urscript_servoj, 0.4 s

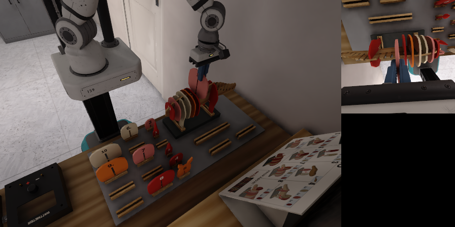R joints -43 26 110 0 44 44, 425 334 1042, 0 -1 -100, -2 -100 1, 5. Torso joints 591. Base. Camera 853 -107 1495, -55 38 -74, 55 84 3
servoj([-0.7441, 0.4519, 1.9163, -0.0085, 0.7745, 0.7693])
rq_move(243)
set_torso([0.591])
set_base([0.000, 0.000, 0.0000])

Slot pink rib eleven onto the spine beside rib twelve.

servoj([-0.7441, 0.5118, 1.9351, -0.0090, 0.6956, 0.7702])
rq_move(255)
